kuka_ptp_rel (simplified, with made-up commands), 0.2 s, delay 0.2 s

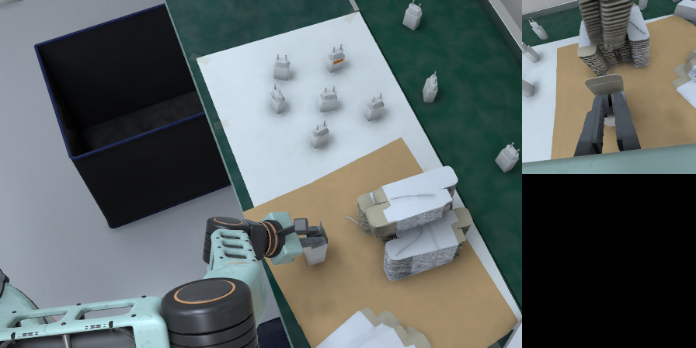R joints -26 79 37 106 15 -58 136, 412 534 95, 58 58 -57, 71 -71 0, 12. Torso joints 266. Camera 517 73 1280, -20 40 -89, 90 43 -1

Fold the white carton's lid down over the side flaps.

PTP_REL {A1 0.40, A2 -1.22, A3 0.32, A4 1.41, A5 0.17, A6 0.06, A7 -0.18}
